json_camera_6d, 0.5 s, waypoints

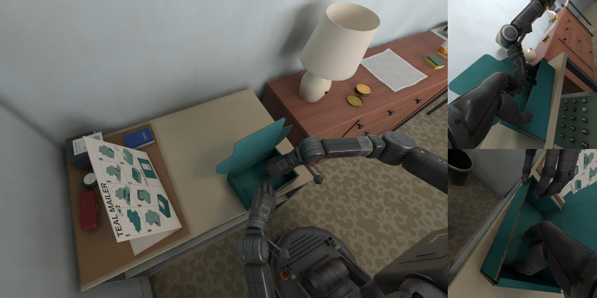R 215 111 874, 2 30 95, -93 35 -9, 35, tips 15 13 124, 16 82 125, 6 44 74, -10 40 66, -22 39 59. L 145 183 757, 0 -7 100, -49 87 6, 52, tips 15 -13 125, 21 -81 126, 4 -80 126, -13 -81 121, -28 -82 109. Base. Camera 1629, 4 -49 -87
{"right": {"position": [0.215, 0.111, 0.874], "rotation": [0.360, 0.887, -0.289, -0.933, 0.348, -0.094], "gripper": 0.035, "thumb": [0.015, 0.013, 0.124], "index": [0.016, 0.082, 0.125], "middle": [0.006, 0.044, 0.074], "ring": [-0.010, 0.040, 0.066], "little": [-0.022, 0.039, 0.059]}, "left": {"position": [0.145, 0.183, 0.757], "rotation": [0.872, 0.488, 0.037, -0.490, 0.870, 0.059], "gripper": 0.052, "thumb": [0.015, -0.013, 0.125], "index": [0.021, -0.081, 0.126], "middle": [0.004, -0.080, 0.126], "ring": [-0.013, -0.081, 0.121], "little": [-0.028, -0.082, 0.109]}, "base": [0.000, 0.000, 0.000]}

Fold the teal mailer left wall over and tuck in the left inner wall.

{"right": {"position": [0.212, 0.081, 0.896], "rotation": [0.108, 0.936, -0.335, -0.990, 0.130, 0.045], "gripper": 0.034, "thumb": [0.014, 0.013, 0.124], "index": [0.016, 0.081, 0.126], "middle": [0.006, 0.044, 0.074], "ring": [-0.010, 0.040, 0.065], "little": [-0.021, 0.039, 0.059]}, "left": {"position": [0.116, 0.134, 0.791], "rotation": [0.845, 0.534, -0.019, -0.531, 0.844, 0.077], "gripper": 0.052, "thumb": [0.015, -0.013, 0.125], "index": [0.021, -0.080, 0.126], "middle": [0.004, -0.081, 0.126], "ring": [-0.013, -0.081, 0.121], "little": [-0.028, -0.083, 0.109]}, "base": [0.000, 0.000, 0.000]}
